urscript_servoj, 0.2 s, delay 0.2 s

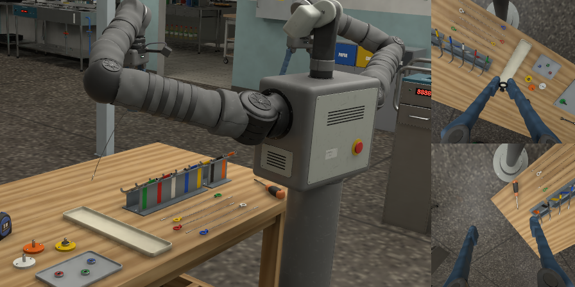R joints 137 68 -102 118 -113 140 -162, 365 -336 387, 0 1 -100, 32 95 1, 124. L joints 120 66 -90 113 -120 143 -155, 400 332 364, -4 -3 -100, -48 88 0, 16. Camera -929 1280 733, 70 -66 -28, -68 -73 6
servoj([2.3903, 1.1852, -1.7864, 2.0573, -1.9692, 2.4384, -2.8199]) # right
rq_move(0) # right
servoj([2.0970, 1.1443, -1.5641, 1.9704, -2.0972, 2.4987, -2.7123]) # left
rq_move(223) # left

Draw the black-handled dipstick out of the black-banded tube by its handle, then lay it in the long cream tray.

servoj([2.3908, 1.1843, -1.7875, 2.0570, -1.9703, 2.4394, -2.8207]) # right
servoj([2.1591, 1.2182, -1.6843, 1.9398, -2.1331, 2.4642, -2.8085]) # left
rq_move(233) # left
